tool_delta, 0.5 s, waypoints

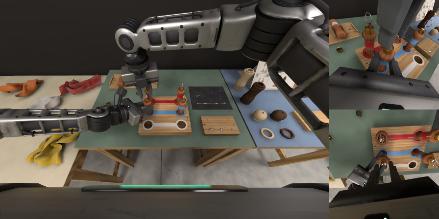R -74 324 301, 4 100 1, 98 -4 19, 26. L -74 399 301, 63 47 62, 70 0 -71, 27. Base. Head 0 55. Camera 489, 0 82 57, 100 0 0

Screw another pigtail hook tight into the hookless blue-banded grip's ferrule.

R500500498502502401500 L500500500500500500473 B500500500
